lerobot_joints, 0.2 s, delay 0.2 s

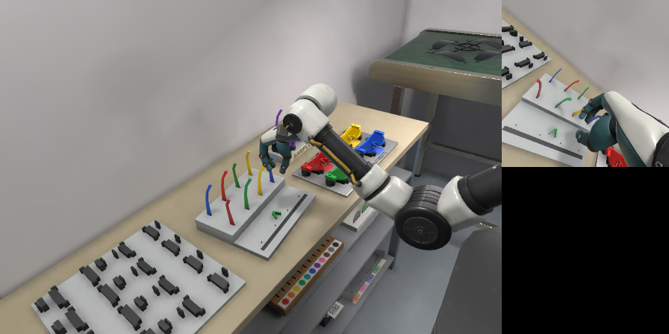R joints 33 -4 92 -6 -88 3, 585 -206 173, 0 0 -100, 100 -6 0, 20, tips 15 29 124, 24 64 125, 7 65 125, -10 40 66, -22 39 59. Torso joints 433. Base. Camera 157 417 697, 52 -64 -56, -80 -59 -9
{"j1.pos": 33.4, "j2.pos": -4.2, "j3.pos": 91.9, "j4.pos": -6.3, "j5.pos": -88.0, "j6.pos": 2.7, "grip.pos": 21, "thumb_x.pos": 14.8, "thumb_y.pos": 29.2, "thumb_z.pos": 124.2, "index_x.pos": 23.6, "index_y.pos": 64.0, "index_z.pos": 125.1, "middle_x.pos": 6.6, "middle_y.pos": 64.7, "middle_z.pos": 124.9, "ring_x.pos": -9.6, "ring_y.pos": 40.3, "ring_z.pos": 65.8, "little_x.pos": -21.6, "little_y.pos": 39.3, "little_z.pos": 59.2, "t1.pos": 432.7, "forward.pos": 0.0, "left.pos": 0.0, "turn_left.pos": 0.0}

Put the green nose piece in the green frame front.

{"j1.pos": 33.6, "j2.pos": -3.7, "j3.pos": 91.3, "j4.pos": -5.8, "j5.pos": -87.8, "j6.pos": 2.8, "grip.pos": 21, "thumb_x.pos": 15.0, "thumb_y.pos": 29.6, "thumb_z.pos": 124.2, "index_x.pos": 23.6, "index_y.pos": 64.1, "index_z.pos": 125.1, "middle_x.pos": 6.5, "middle_y.pos": 64.8, "middle_z.pos": 124.8, "ring_x.pos": -9.7, "ring_y.pos": 40.2, "ring_z.pos": 65.9, "little_x.pos": -21.4, "little_y.pos": 39.3, "little_z.pos": 59.3, "t1.pos": 432.7, "forward.pos": -7.0, "left.pos": 9.5, "turn_left.pos": 1.1}
